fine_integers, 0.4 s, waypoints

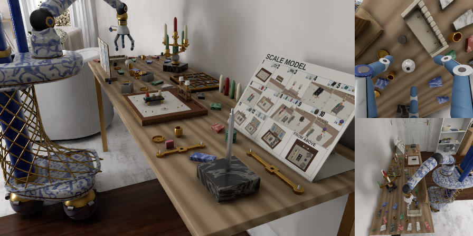R 539 339 881, -1 3 -100, 93 36 0, 96, tips 0 -56 147, 49 28 147, -49 28 147. Base. Camera 87 -1626 1231, 36 84 -40, 92 -40 0
53899,33882,88067,-17660,-25669,-259,9585,0,-5601,14678,4855,2771,14696,-4851,2768,14682,0,0,0

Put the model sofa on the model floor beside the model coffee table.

49730,40920,84244,-14245,-28037,-17,9621,0,-5622,14679,4890,2779,14695,-4883,2780,14681,0,0,0
